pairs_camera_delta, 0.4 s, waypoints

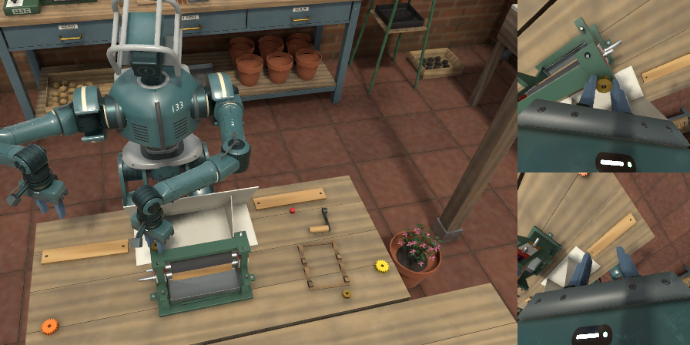R -580 109 1313, -5 69 73, -96 -25 16, 46. L -295 211 1339, -5 68 73, -87 -39 29, 25. Base. Camera 1372, 5 -69 -73

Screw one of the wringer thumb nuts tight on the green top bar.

R: position x=+0 y=+1 z=+0 | L: position x=+0 y=+0 z=+0 rotation rx=+0.0 ry=+0.3 rz=+0.2 grip=-3 | base forward=+0 left=+0 turn_left=+0.0
